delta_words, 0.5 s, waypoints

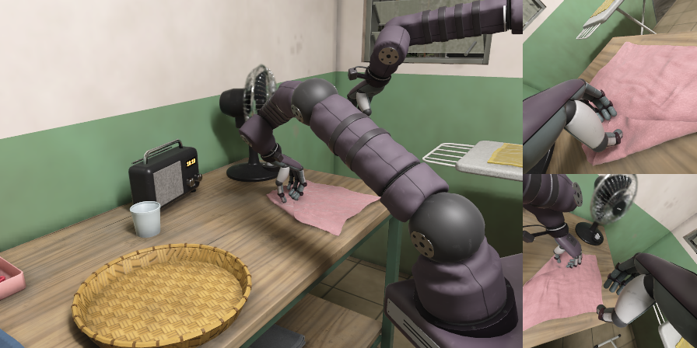R 257 277 1151, 0 100 0, -30 0 95, 33, tips 15 18 139, 21 66 140, 4 66 140, -12 67 136, -27 70 121. L 72 504 1240, 0 100 0, -85 0 -52, 26, tips 15 -21 139, 21 -61 140, 4 -62 140, -12 -63 136, -27 -66 121. Camera 1339, -1 32 95, 100 3 0

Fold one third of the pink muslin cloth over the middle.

R right 0 open 1t500500500i500500500m500500500r500500500l500500500 L left 1 tipaway 0 close 9t500495500i500505500m500504500r500505500l500505500
